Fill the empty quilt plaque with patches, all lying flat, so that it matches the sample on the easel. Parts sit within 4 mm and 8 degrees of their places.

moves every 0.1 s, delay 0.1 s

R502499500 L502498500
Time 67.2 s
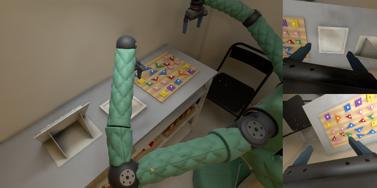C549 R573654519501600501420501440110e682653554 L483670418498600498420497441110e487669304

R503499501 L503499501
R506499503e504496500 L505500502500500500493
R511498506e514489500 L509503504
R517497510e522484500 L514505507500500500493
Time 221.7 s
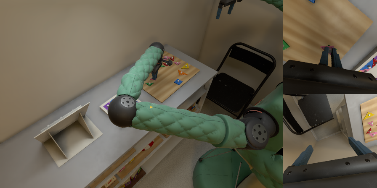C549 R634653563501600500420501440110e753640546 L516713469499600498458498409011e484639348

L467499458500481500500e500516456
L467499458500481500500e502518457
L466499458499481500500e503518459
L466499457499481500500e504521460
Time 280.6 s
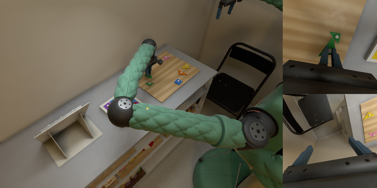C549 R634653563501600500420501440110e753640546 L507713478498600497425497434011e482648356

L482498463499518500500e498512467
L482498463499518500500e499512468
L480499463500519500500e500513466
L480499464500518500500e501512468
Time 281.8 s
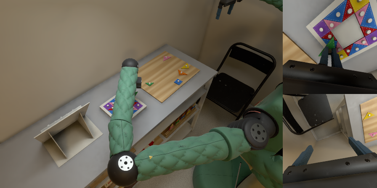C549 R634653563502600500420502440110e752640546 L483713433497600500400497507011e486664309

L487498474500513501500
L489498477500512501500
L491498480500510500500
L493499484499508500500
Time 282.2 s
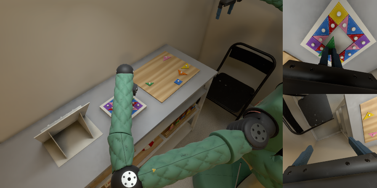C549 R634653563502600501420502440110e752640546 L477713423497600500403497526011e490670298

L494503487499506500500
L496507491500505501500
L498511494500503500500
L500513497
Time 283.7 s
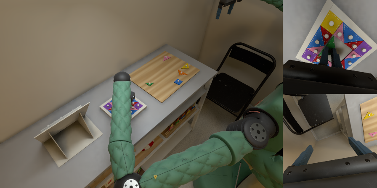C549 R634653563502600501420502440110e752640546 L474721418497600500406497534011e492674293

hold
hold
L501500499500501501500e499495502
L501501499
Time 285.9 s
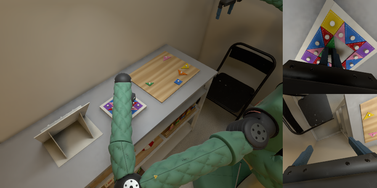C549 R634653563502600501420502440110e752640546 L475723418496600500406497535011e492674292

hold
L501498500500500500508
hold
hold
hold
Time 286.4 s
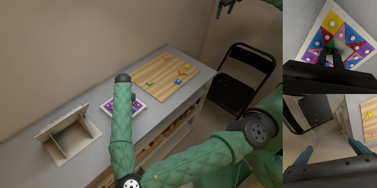C549 R634653563502600501420502440110e752640546 L475723418497600500406497535019e492674292

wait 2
L501493499
L501488499
L502481501501500500500
L504478503
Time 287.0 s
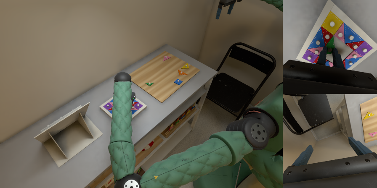C549 R634653563502600501420502440110e752640546 L475720417497600500406497535019e492673292

L508479506500501500500
L512484509500502500500
L517491513500503500500
L521496516500504500504
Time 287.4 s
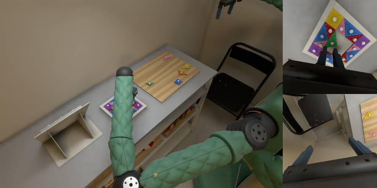C549 R634653563502600501420502440110e752640546 L478713420497600501407497537019e491671295

L526498521500505500500
L530498525500505500500
L535499529500506500497e489483533
L539499532500507500500e489480537
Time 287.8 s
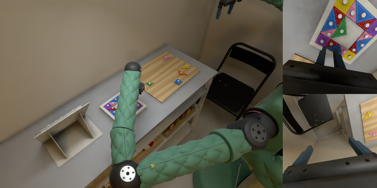C549 R634653563502600501420502440110e752640546 L489713430497600501410497543023e488668302

L541497534500507500500
L541497534500507499500
L540498535501507499500
L539499534501507500500e492484547
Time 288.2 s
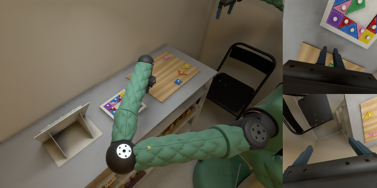C549 R634653563502600500420502440110e752640546 L505713444497600501415497552020e484661317

L540499534500507500500e493482550
L541498534500507500505e495483552
L541499534500507500500e497486553
L542499535501507500503e499487555
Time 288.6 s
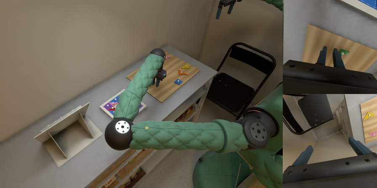C549 R634653563502600501420502440110e752639546 L521713458497600501420497560020e482654335

L540498534501507499500e501489554
L540498532500507499500e503490554
L539499532500507500500e505491555
L540499533501508500500e507491556
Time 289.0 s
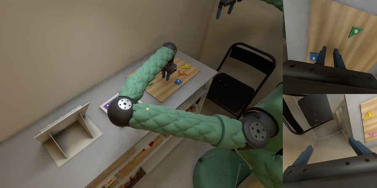C549 R634654563502600500420501440110e752640546 L538713472497600501427497568023e482648356

L539498534501507500500e508493555
L537499532500507500500e510495553
L534499528500506500500e511497548
L530499525501505499504e511498541
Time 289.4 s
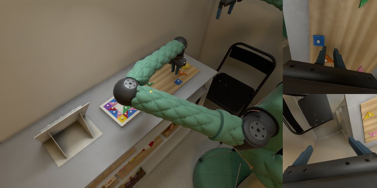C549 R634654564501600500420501440110e753639546 L553713486497600501434497575023e486644378

L525499521501504499500
L521500517501504500500
L516504513500503500497
L513508510500503500500
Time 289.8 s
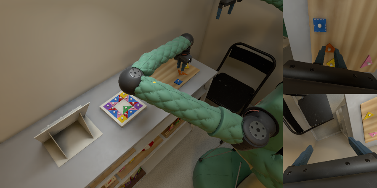C549 R634653564501600500420501440110e753639546 L564714495497600502439497579027e490642392

L507513506
L504515503e501508511
L501513500
L500510499
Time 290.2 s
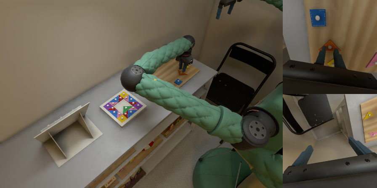C549 R634653564501600500420501440110e753639546 L566720498498600502441497580024e491644398

L500510498
L500510498
L500507498
L500504499
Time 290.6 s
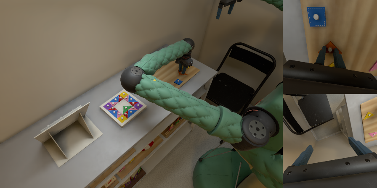C549 R634653564501600500420501440110e753639546 L567724498498600502440497580024e491646399

L500502499
hold
hold
L500498498500500500496
hold
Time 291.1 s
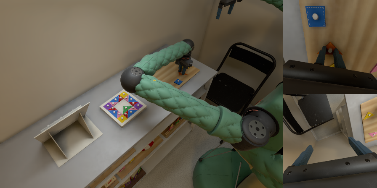C549 R634654564501600500420501440110e753639546 L567725498498600502440497580024e491647399

hold
L500499499501500500496
hold
L500499499500500500496
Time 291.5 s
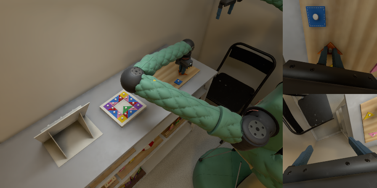C549 R634653564501600500420501440110e753639546 L567725498497600502440497580016e491647399

hold
L500499499500500500497
hold
hold
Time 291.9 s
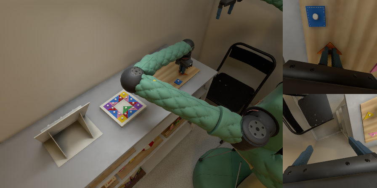C549 R634653564501600500420501440110e753639546 L567725498497600502440497580011e491647399

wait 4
L498499498
hold
hold
L500499498
hold
hold
L500494499
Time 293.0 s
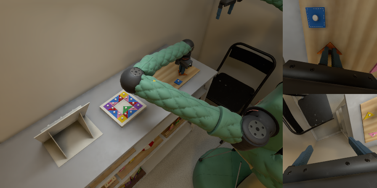C549 R634653564501600500420501440110e753639546 L566725498497600502440497580011e490647399

L500487499
L500479498e502492500
L500474498e503489498
L499475497500499500500e502491498
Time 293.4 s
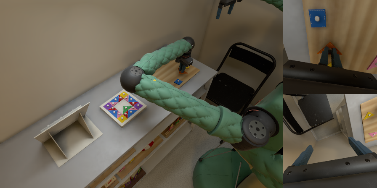C549 R634653564501600500420501440110e753639546 L566720497497600502440497580011e491645398

L497480497500497499500e501496498
L496488496500496500500
L495496495500495500500
L494499494500494500500
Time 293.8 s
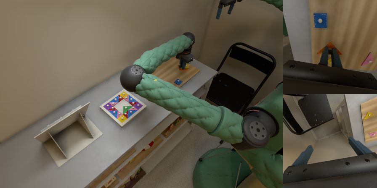C549 R634654564501600500420501440110e753639546 L565713496498600502437497578011e491641395

L492499493500493500500
L491499491500493500500
L490499490500492500500
L489499490500490500500
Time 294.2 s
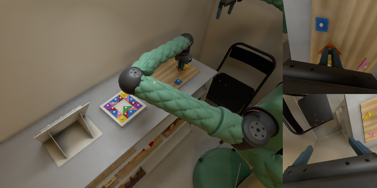C549 R634653564501600500420501440110e753639546 L561713493498600502429497570011e489642390

L487498490500489500500
L486498489500488500500
L485498487500487500500e496500485
L484499486500485500500
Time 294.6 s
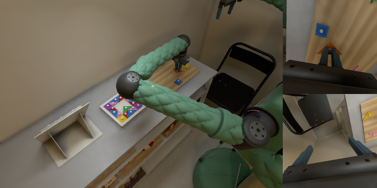C549 R634653564501600500420501440110e753640546 L556713490497600501419497559011e488642386

L483499485500484500500
L482499484500484500500
L481499483500483500500
L479499482500482500500e495503478
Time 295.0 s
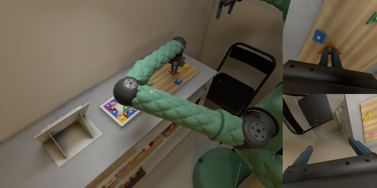C549 R634653564501600500420501440110e753640546 L549713484497600501408497539011e486642377

L479499482500481500500e496502478
L479498482500481500500e496503478
L479498482500481500500e496505478
L479498482500481500500e497505479
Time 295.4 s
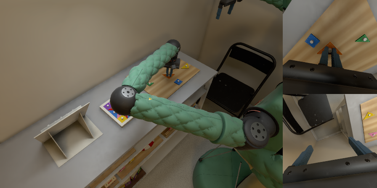C549 R634653564501600500420501440110e753640546 L540713477497600500401497513011e484643366

L479499481500480501500e497505478
L479499482500481501500e498505480
L479499482500481500500e498506479
L478499482500481500500e498507479
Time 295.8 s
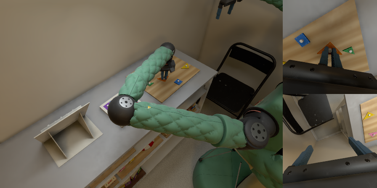C549 R634653563501600500420501440110e753640546 L531713470497600499401497485011e483644355

L478498482500481500500e498506480
L478498482500481500500e499506481
L479499482500481500500
L480500483500481500500
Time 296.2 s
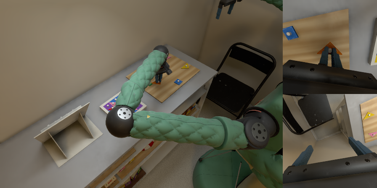C549 R634653563501600500420501440110e753639546 L521713462498600498410497456011e482647341

L479499483500481500500
L479499483500481501500
L479499482500481501500
L480499482500481500500e502505483
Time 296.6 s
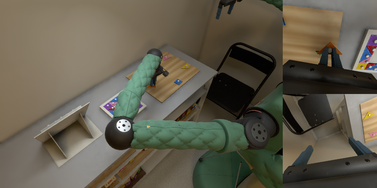C549 R634653563501600500420501440110e753639546 L513713456498600498424497435011e483650334

L480499483500481500500e502504484
L480498483500481500500e502505485
L480498483499481500500
L480498482499481500500
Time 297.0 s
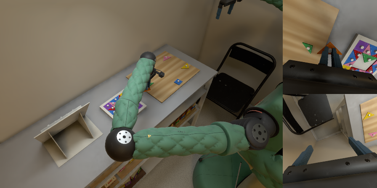C549 R634653563501600500420501440110e753639546 L505713449499600497444497417011e484652325

L480498482500481501500
L480498482500482501500
L479498483500481500500
L479498483500481500500
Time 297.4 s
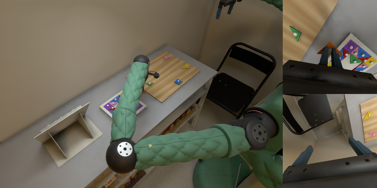C549 R634653563502600500420502440110e753640546 L496713441499600497469497405011e485656316

L479499483500481500500e503505487
L480499483500481500500
L480498483500481500500
L481499483500482501500
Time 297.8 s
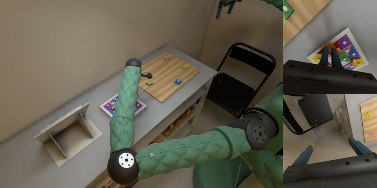C549 R634653563502600500420502440110e752640546 L487713434501600497496497400011e487660308

L481499483500482501500
L482499485500483500500
L483498486500484500500
L484498487500485500500
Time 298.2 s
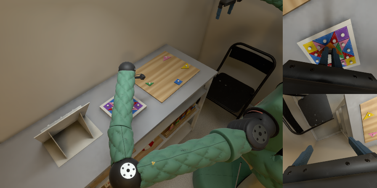C549 R634653563502600501420502440110e752640546 L479714428501600497521497402011e489664302

L486497487499486501500
L487497488499487501500
L489497490500488501500e501499497
L490498491500490500500
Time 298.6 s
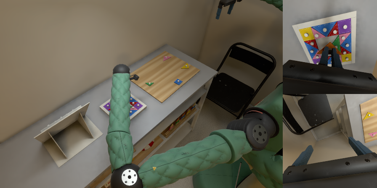C549 R634653563502600501420502440110e752640546 L472713423501600497540497408011e490666298

L492498491500491500500
L492500492500492500500
L493499493500493500500
L494498495500494500500
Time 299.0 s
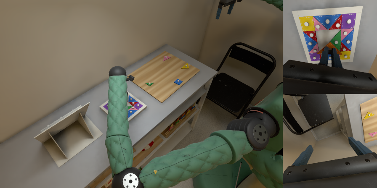C549 R634653563502600501420502440110e753639546 L468713419502600497551497414011e491667295

L496498495500495500500
L497502496500496501500
L498507497500497501500
L500511498500498500500
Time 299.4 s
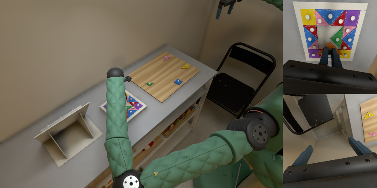C549 R634653563502600501420502440110e753639546 L466714417502600498557497418011e491669294

L500513499
L501511499
L501508499
L502504499
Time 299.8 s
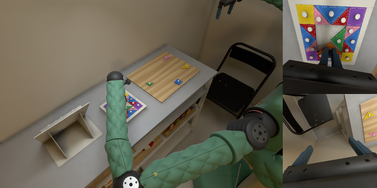C549 R634653563502600501420502440110e753639546 L466720417502600498558497419011e492670294

hold
L501498500
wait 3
L502498500
L503497501
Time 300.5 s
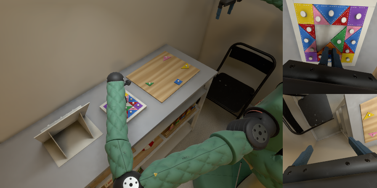C549 R634653563502600501420502440110e753639546 L466721417502600498558497419011e492670293

hold
hold
hold
L501500500500499500500
L501501500
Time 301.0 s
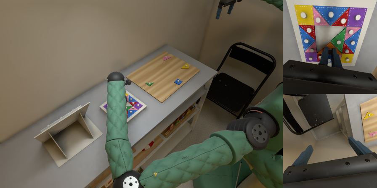C549 R634653563502600501420502440110e753639546 L466721417502600498558497419011e492670294

L501502500
L501503500
L501503499
hold
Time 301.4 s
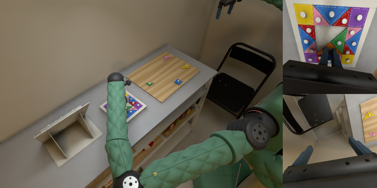C549 R634653563502600501420502440110e753639546 L466722417502600498559497419011e491670294

L501499500
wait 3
L501499499
L501499498
hold
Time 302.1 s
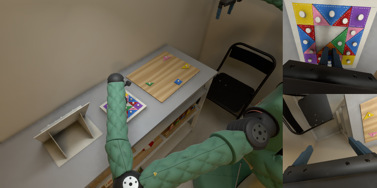C549 R634653563502600501420502440110e753639546 L466723417502600498559497419011e492671294

hold
L501498499
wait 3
L501499500500500500508
hold
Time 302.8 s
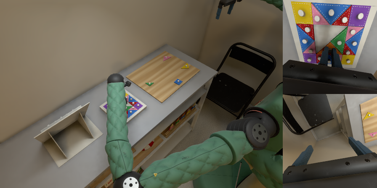C549 R634653563502600501420502440110e753639546 L466723417502600498559497419011e492671293

hold
hold
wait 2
L502492500
L502486500
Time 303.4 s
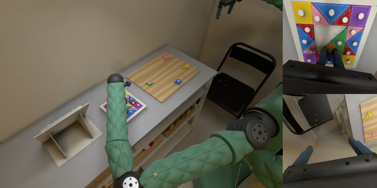C549 R634653563502600501420502440110e753639546 L466723417503600498559497419019e492671293

L502480500
L504478501
L507480505e497489509
L510484508500501501500
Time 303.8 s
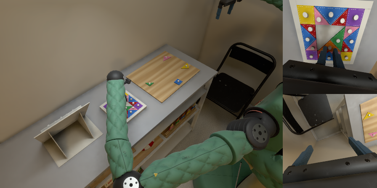C549 R634653563502600501420502440110e753639546 L466717417503600498559497419019e492670294

L514490512500502501500
L518495515500503500500
L522498518500503500500
L525498521500503500500
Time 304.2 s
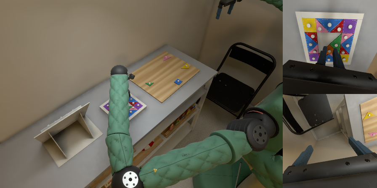C549 R634653563502600500420502440110e752640546 L472713422502600498557497418019e490666297

L531497525500504500500e491483527
L534498528500505500500e491481530
L538499531500505500500e491480535
L540499533500505500505e491481539
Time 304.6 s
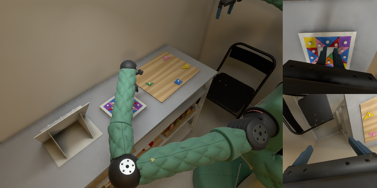C549 R634653563502600501420502440110e753640546 L485713434501600497551497414019e487659309

L541497534500506500500e492480542
L542498536501506499500e492479545
L543499535501506499500e493480547
L542498535501506500500e495481549
